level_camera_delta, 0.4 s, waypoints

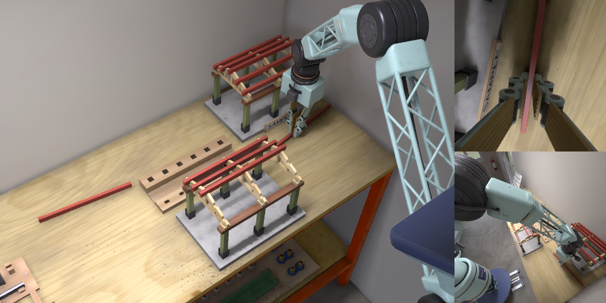R 274 1370 1322, 0 100 0, 71 0 -71, 8. Base. Camera 1379, 2 75 66, 100 -3 0

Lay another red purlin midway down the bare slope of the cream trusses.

R495338491500501500492 B500500500
